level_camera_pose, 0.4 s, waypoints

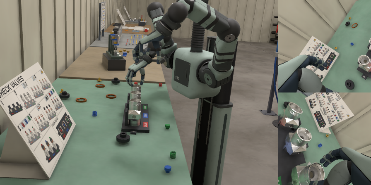R 5 413 1507, -2 100 -1, -88 -2 -47, 43, tips 12 7 104, 20 62 105, 5 63 105, -8 35 51. L 44 232 1177, 1 100 0, 98 -1 -18, 66, tips 13 0 105, 20 -79 106, 5 -78 106, -8 -34 55. Base. Camera 547, 2 29 96, 100 -5 0
R501603627498600499412498453043t500500500i500500500m500500500r500500500 L511558544501600500598499482066t500500500i500500500m500500500r500500500 B500500500

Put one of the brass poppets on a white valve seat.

R501601627498600499412498453049t500501500i500508500m500506500r500500504
